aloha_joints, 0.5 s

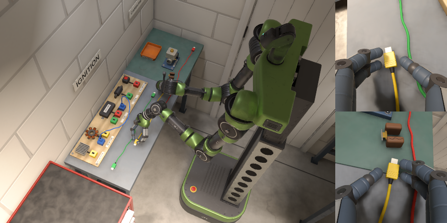R joints -20 6 94 -38 -73 168, 540 -223 21, -1 -72 -69, -94 -22 24, 26, tips 0 -22 145, 12 21 147, -12 21 147. L joints -19 6 94 -37 -72 166, 545 224 21, 0 72 -70, 94 -24 -25, 27, tips 0 22 146, 12 -21 147, -12 -22 146. Torso joints 638. Base. Camera 138 982 1631, 17 -52 -84, -92 -39 6
[-0.337, 0.106, 1.645, -0.644, -1.255, 2.898, 0.21, 0.000, 0.022, 0.146, 0.012, -0.021, 0.147, -0.012, -0.022, 0.146, -0.350, 0.101, 1.645, -0.669, -1.267, 2.927, 0.21, 0.000, -0.022, 0.145, 0.012, 0.021, 0.147, -0.012, 0.021, 0.147, 0.638, 0.000, 0.000, 0.000]

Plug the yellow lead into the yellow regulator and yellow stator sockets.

[-0.337, 0.106, 1.645, -0.641, -1.257, 2.895, 0.07, 0.000, 0.012, 0.146, 0.012, -0.012, 0.147, -0.012, -0.012, 0.146, -0.349, 0.099, 1.645, -0.664, -1.269, 2.924, 0.07, 0.000, -0.014, 0.145, 0.012, 0.012, 0.147, -0.012, 0.012, 0.147, 0.637, 0.000, 0.000, 0.000]
